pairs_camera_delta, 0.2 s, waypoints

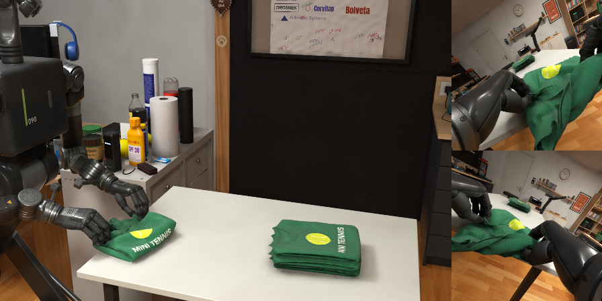R -355 248 1455, 54 75 39, 82 -38 -42, 4, tips 17 42 122, 20 62 126, 4 61 126, -13 54 122, -28 55 109. L -275 208 1572, 42 91 -7, -79 40 47, 0, tips 18 -47 121, 22 -59 126, 4 -55 124, -13 -51 122, -28 -54 110. Base. Camera 1531, 0 -95 -32

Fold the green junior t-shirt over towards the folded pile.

R: position x=+0 y=+0 z=+0 rotation rx=+0.1 ry=+0.0 rz=+0.2 grip=-4 thumb thumb_x=+2 thumb_y=+23 thumb_z=-11 index index_x=+0 index_y=-18 index_z=-7 middle middle_x=+0 middle_y=-10 middle_z=-5 ring ring_x=+0 ring_y=+0 ring_z=+0 little little_x=+0 little_y=+1 little_z=+0 | L: position x=-1 y=-12 z=-3 rotation rx=+0.2 ry=-0.1 rz=+0.4 thumb thumb_x=+1 thumb_y=-18 thumb_z=-9 index index_x=-2 index_y=+18 index_z=-7 middle middle_x=+1 middle_y=+6 middle_z=-3 ring ring_x=+0 ring_y=+0 ring_z=+0 little little_x=+1 little_y=+1 little_z=+0 | base forward=+0 left=+0 turn_left=+0.0
